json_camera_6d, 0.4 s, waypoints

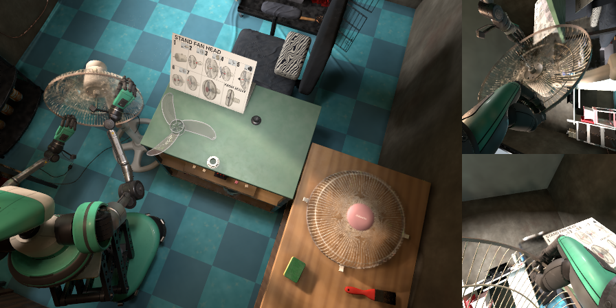R -500 -349 1444, -8 -90 44, 81 -31 -49, 6, tips 15 31 124, 20 52 126, 4 52 123, -13 52 122, -27 55 110. L -852 -190 1650, -7 -88 47, -80 33 50, 0, tips 16 -41 124, 22 -53 125, 5 -59 124, -12 -56 119, -27 -56 108. Base. Camera 2259, 0 -28 -96
{"right": {"position": [-0.500, -0.349, 1.444], "rotation": [-0.579, -0.313, -0.752, 0.811, -0.313, -0.494], "gripper": 0.006, "thumb": [0.015, 0.031, 0.124], "index": [0.020, 0.052, 0.126], "middle": [0.004, 0.052, 0.123], "ring": [-0.013, 0.052, 0.122], "little": [-0.027, 0.055, 0.110]}, "left": {"position": [-0.852, -0.190, 1.650], "rotation": [0.600, 0.343, 0.723, -0.797, 0.332, 0.504], "gripper": 0.000, "thumb": [0.016, -0.041, 0.124], "index": [0.022, -0.053, 0.125], "middle": [0.005, -0.059, 0.124], "ring": [-0.012, -0.056, 0.119], "little": [-0.027, -0.056, 0.108]}, "base": [0.000, 0.000, 0.000]}

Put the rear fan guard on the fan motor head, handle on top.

{"right": {"position": [-0.500, -0.349, 1.445], "rotation": [-0.579, -0.317, -0.751, 0.812, -0.308, -0.496], "gripper": 0.051, "thumb": [0.015, 0.012, 0.124], "index": [0.020, 0.079, 0.125], "middle": [0.003, 0.078, 0.125], "ring": [-0.013, 0.076, 0.122], "little": [-0.027, 0.080, 0.109]}, "left": {"position": [-0.853, -0.190, 1.651], "rotation": [0.601, 0.345, 0.721, -0.797, 0.338, 0.501], "gripper": 0.000, "thumb": [0.021, -0.071, 0.109], "index": [0.020, -0.037, 0.117], "middle": [0.004, -0.058, 0.123], "ring": [-0.012, -0.054, 0.119], "little": [-0.027, -0.056, 0.108]}, "base": [0.000, 0.000, 0.000]}
